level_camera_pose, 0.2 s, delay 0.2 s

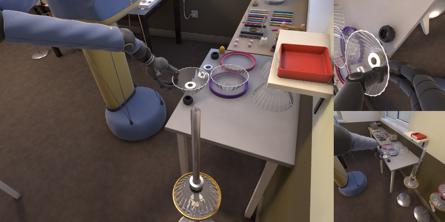R -36 689 865, 52 85 10, -83 53 -17, 0, tips 0 -10 175, 15 7 178, -15 8 177. Base. Camera 1500, -7 71 70, 99 10 0
R491672466552585510417553483000t500500500i500500500m500500500 B500500500

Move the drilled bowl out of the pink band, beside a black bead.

R491675466553584511417554484000t500499500i500499500m500499500
